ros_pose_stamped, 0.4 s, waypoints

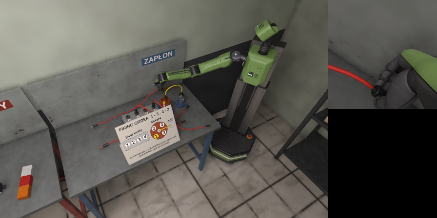R 413 -658 100, -8 14 -99, -56 -82 -7, 16, tips 15 32 124, 23 62 125, 6 64 125, -10 42 56. Base. Camera 1525 115 1348, -55 -37 -75, -54 84 -1
pose: {position: {x: 0.4131, y: -0.6580, z: 0.1005}, orientation: {x: -0.953, y: 0.292, z: 0.059, w: 0.054}}
gripper: {position: 0.0159}
thumb: {thumb_x: 0.0153, thumb_y: 0.0322, thumb_z: 0.1240}
index: {index_x: 0.0233, index_y: 0.0624, index_z: 0.1253}
middle: {middle_x: 0.0058, middle_y: 0.0636, middle_z: 0.1250}
ring: {ring_x: -0.0099, ring_y: 0.0422, ring_z: 0.0564}
base: {forward: 0.0000, left: 0.0000, turn_left: 0.000}

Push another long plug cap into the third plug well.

pose: {position: {x: 0.4462, y: -0.6723, z: 0.1505}, orientation: {x: -0.936, y: 0.345, z: -0.049, w: 0.057}}
gripper: {position: 0.0017}
thumb: {thumb_x: 0.0170, thumb_y: 0.0525, thumb_z: 0.1168}
index: {index_x: 0.0217, index_y: 0.0507, index_z: 0.1214}
middle: {middle_x: 0.0055, middle_y: 0.0534, middle_z: 0.1210}
ring: {ring_x: -0.0099, ring_y: 0.0432, ring_z: 0.0554}
